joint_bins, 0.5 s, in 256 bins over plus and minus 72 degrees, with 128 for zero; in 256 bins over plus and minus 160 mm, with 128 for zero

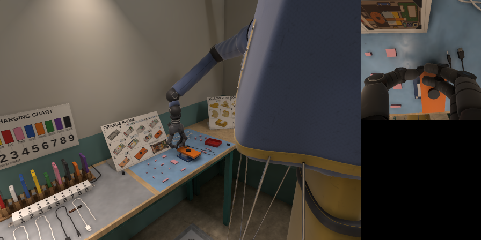R joints 80 66 -118 109 -56 -17 -105, 568 -479 60, 1 -2 -100, -58 -81 1, 10, tips 0 -17 158, 15 16 161, -15 14 159. Torso joints 917. Base. Camera 155 648 676, 30 -89 -33, -95 -30 -5

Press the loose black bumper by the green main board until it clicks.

127 128 128 128 129 127 127 10 128 128 128 128 128 128 128 128 128 128 128 128 128
